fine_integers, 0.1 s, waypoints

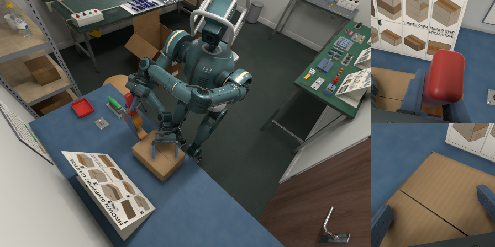R 475 165 119, 51 60 -62, 77 -64 0, 110. L 502 -66 339, 70 16 -70, 10 -99 -12, 22. Base. Camera 748 452 1019, -46 -33 -82, -71 70 11
47504,16462,11930,-22943,-10722,-11193,10998,50167,-6642,33935,-27621,-708,-11430,2176,0,0,0

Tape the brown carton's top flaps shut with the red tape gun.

47500,16263,10461,-23276,-10817,-10855,11000,50058,-4978,33913,-27815,-862,-11569,11,32,43,-3
